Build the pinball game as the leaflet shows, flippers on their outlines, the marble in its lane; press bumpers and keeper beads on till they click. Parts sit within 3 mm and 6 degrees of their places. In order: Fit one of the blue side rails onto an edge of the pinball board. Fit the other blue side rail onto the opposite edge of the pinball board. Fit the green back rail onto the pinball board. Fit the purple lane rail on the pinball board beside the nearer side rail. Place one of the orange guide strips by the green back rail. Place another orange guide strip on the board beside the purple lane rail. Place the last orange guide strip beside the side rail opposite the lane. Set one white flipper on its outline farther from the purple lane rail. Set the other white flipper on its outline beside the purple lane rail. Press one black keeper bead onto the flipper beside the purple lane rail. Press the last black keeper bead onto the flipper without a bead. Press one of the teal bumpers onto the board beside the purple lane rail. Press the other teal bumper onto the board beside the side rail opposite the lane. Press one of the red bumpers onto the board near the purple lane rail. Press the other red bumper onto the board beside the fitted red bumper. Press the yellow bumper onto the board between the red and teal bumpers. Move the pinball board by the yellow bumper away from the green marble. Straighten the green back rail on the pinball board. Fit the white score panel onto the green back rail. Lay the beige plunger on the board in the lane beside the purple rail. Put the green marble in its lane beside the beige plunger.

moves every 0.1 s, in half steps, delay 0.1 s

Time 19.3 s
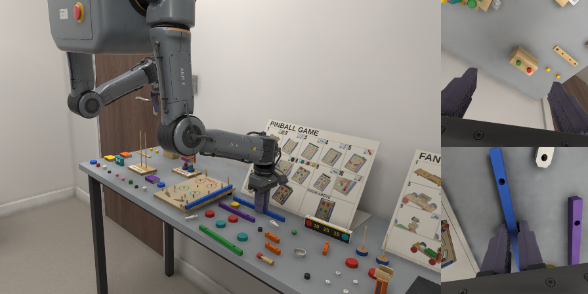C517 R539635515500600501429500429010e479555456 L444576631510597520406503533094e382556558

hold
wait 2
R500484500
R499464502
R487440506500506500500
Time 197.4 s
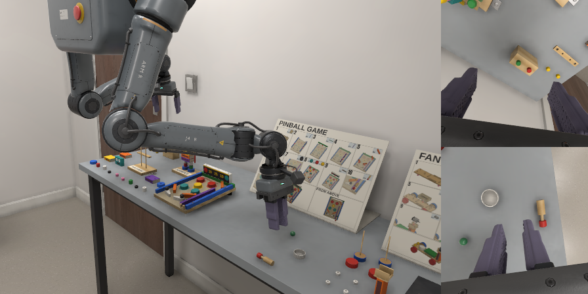C517 R543616454515597483427500431025e448550442 L444576631510597520406503533094e382556558

R519516503503498492500e515494472
R511516505506498494500e515494472
R501518503508496498500e515494472
R491520504511498502500e514494474
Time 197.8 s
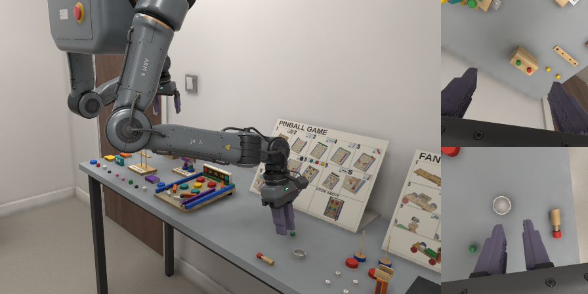C517 R548619454522596485429505430025e452548435 L444576631510597520406503533094e382556558

R483518504511500505500e516494475
R476518501511500509500e515492476
R469516497510500511500e514492478
R464514494509502513500e513492480
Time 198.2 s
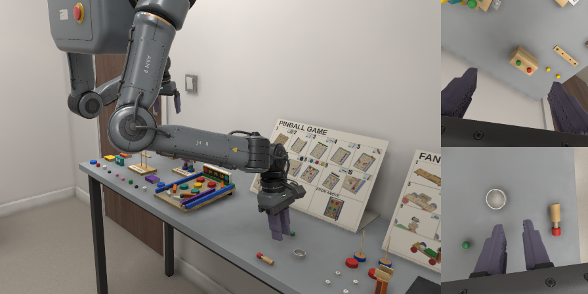C517 R544623455519598493429508430025e456547428 L444575631510597520406503533094e382556558

R462512493508502514500e513494482
R464508489506504513500e514494485
R465506488506504513500e511496486
R468504487504502512500e512496489
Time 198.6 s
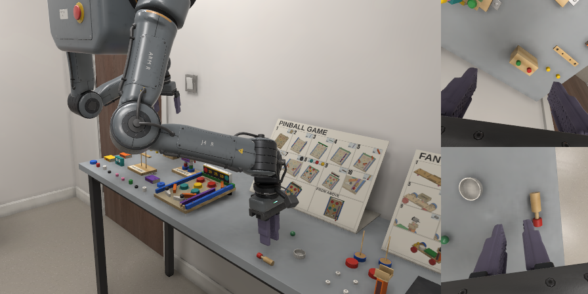C517 R536626453510600498427505431025e458545423 L444576631510597520406503533094e382556558

R473502490503502511500e511496490
R479502492501502510500e509498494
R487502494500502507500e507500497
R495500497e504500498
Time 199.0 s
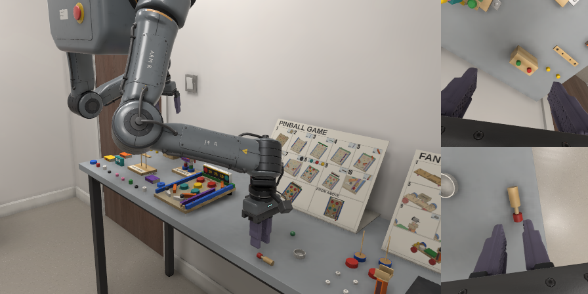C517 R530626451501600500426501433025e460544421 L444575631511597520406503533094e382556558

R498500499
hold
hold
R500512500
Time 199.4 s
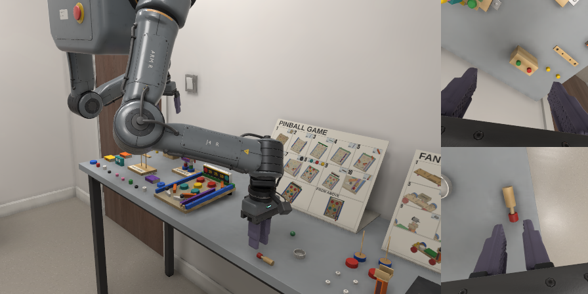C517 R529627450500600500426500433025e461544421 L444576631510597520406503533094e382556558

R500524500
R498530499
R500530500
R500522500
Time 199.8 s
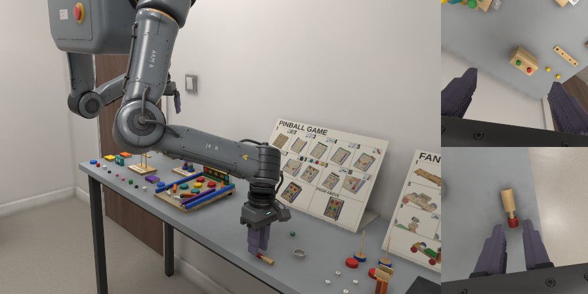C517 R529632450500600500426500433025e461543420 L444576631510597520406503533094e382556558

R500514500
hold
hold
hold
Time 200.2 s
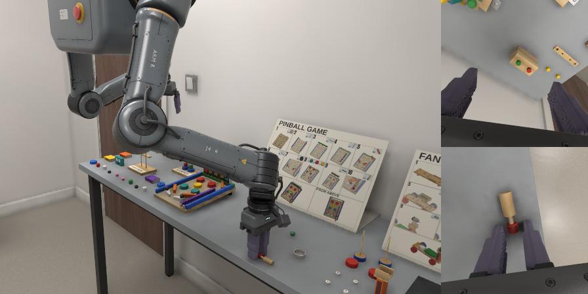C517 R529635450500600500426500433025e462543419 L444576631510597520406503533094e382556558

R499500502500500500475
hold
hold
hold
hold
